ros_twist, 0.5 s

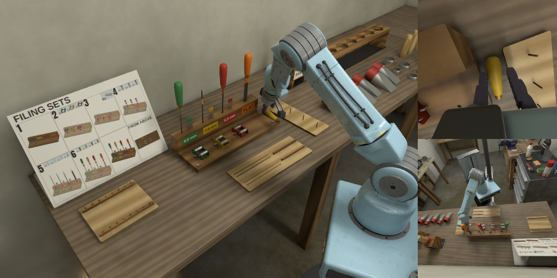R 502 -368 43, 21 -28 -94, -55 -83 12, 32. Camera 260 765 819, 31 -71 -63, -92 -39 -1

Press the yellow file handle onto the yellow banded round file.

twist: {linear: {x: 0.004, y: -0.003, z: -0.039}, angular: {x: 0.00, y: 0.00, z: -0.03}}
gripper: {position: 0.032}
